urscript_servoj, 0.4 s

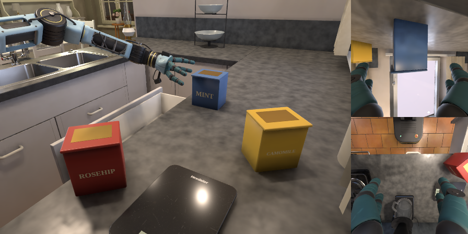R joints 130 3 -107 62 131 -98 -35, 475 13 1197, 0 0 -100, 0 100 0, 112, tips 19 -66 131, 19 66 131, -19 66 131, -19 -66 131. L joints 42 101 -79 58 37 30 -20, 428 803 1030, 91 29 -29, -30 95 0, 112, tips 19 82 121, 19 -83 120, -19 -83 120, -19 82 121. Torso joints 701. Camera 834 44 1283, -47 75 -46, 85 52 -2
servoj([2.2667, 0.0516, -1.8679, 1.0769, 2.2928, -1.7044, -0.6026]) # right
rq_move(0) # right
set_thumb([0.019, -0.066, 0.131]) # right
set_index([0.019, 0.066, 0.131]) # right
set_middle([-0.019, 0.066, 0.131]) # right
set_ring([-0.019, -0.066, 0.131]) # right
servoj([0.7315, 1.7601, -1.3711, 1.0041, 0.6446, 0.5259, -0.3533]) # left
rq_move(0) # left
set_thumb([0.019, 0.082, 0.121]) # left
set_index([0.019, -0.083, 0.120]) # left
set_middle([-0.019, -0.083, 0.120]) # left
set_ring([-0.019, 0.082, 0.121]) # left
set_torso([0.701])

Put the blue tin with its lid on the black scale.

servoj([2.2683, 0.0547, -1.8672, 1.0824, 2.2935, -1.7036, -0.6004]) # right
servoj([0.7899, 1.4501, -1.1844, 0.5899, 0.1875, 0.5943, -0.0879]) # left
set_thumb([0.019, 0.079, 0.123]) # left
set_index([0.019, -0.078, 0.123]) # left
set_middle([-0.019, -0.078, 0.123]) # left
set_ring([-0.019, 0.078, 0.123]) # left
